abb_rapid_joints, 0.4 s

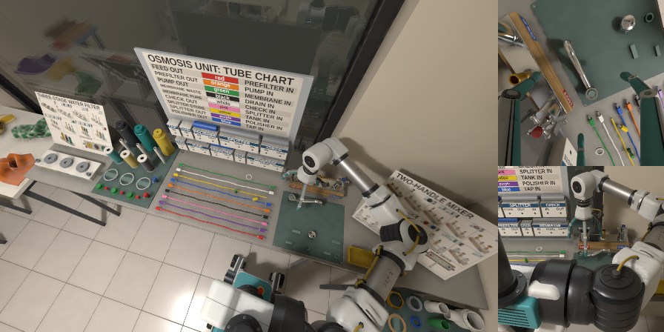R joints 89 31 -79 90 -94 99 108, 547 -61 88, 0 0 -100, -64 77 0, 175, tips 0 -96 199, 83 48 200, -83 48 199. Torso joints 311. Base. Camera 99 18 975, 47 19 -86, 36 -93 0
MoveAbsJ [89.2,31.2,-79.0,89.8,-94.3,98.5,108.1], vmax, fine, tool0;
g_MoveTo 174.9;
Set_thumb [0.0,-96.5,199.4];
Set_index [82.9,47.5,199.5];
Set_middle [-82.7,47.6,199.5];
Set_torso [311.4];
Set_base [0.0,0.0,0.0];

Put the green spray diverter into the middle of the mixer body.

MoveAbsJ [89.1,26.8,-79.3,89.5,-94.6,98.6,112.3], vmax, fine, tool0;
g_MoveTo 151.3;
Set_thumb [0.0,-81.1,199.6];
Set_index [69.5,40.6,199.8];
Set_middle [-69.3,40.6,199.8];
